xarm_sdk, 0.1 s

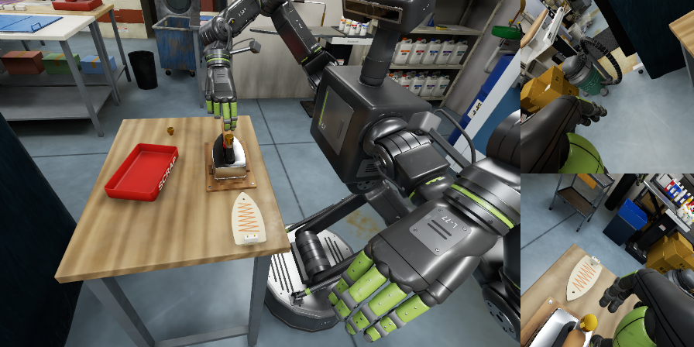R 400 -27 1054, -1 0 -100, -1 100 0, 36, tips 14 21 124, 23 72 125, 6 73 125, -10 40 66, -21 39 60. L 269 480 1099, 1 0 -100, -97 -26 -1, 96, tips 15 12 123, 21 -106 124, 4 -106 125, -13 -107 122, -28 -104 102. Base. Camera 462 596 1406, -20 -73 -65, -98 20 6
right.set_servo_cartesian([399.5, -27.1, 1054.2, -179.8, -0.5, -179.5])
right.set_gripper_position(320)
right.move_thumb(14.5, 21.1, 124.3)
right.move_index(23.4, 72.1, 125.2)
right.move_middle(6.5, 72.5, 125.2)
right.move_ring(-9.8, 40.4, 66.2)
right.move_little(-21.0, 38.8, 59.8)
left.set_servo_cartesian([269.4, 479.8, 1098.8, -179.6, -0.2, -75.1])
left.set_gripper_position(850)
left.move_thumb(15.0, 12.0, 123.1)
left.move_index(21.1, -105.7, 124.2)
left.move_middle(4.0, -106.2, 125.3)
left.move_ring(-12.6, -106.9, 121.5)
left.move_little(-28.2, -104.4, 102.2)
base.move(0.0, 0.0, 0.0)

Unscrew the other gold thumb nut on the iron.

right.set_servo_cartesian([395.6, -22.0, 1050.9, -179.9, -0.2, -184.9])
right.move_thumb(14.6, 20.4, 124.3)
right.move_index(23.4, 71.9, 125.2)
right.move_middle(6.5, 73.2, 125.3)
right.move_ring(-9.9, 40.5, 66.3)
right.move_little(-20.6, 38.9, 59.8)
left.set_servo_cartesian([269.2, 479.8, 1098.8, -179.5, -0.2, -75.1])
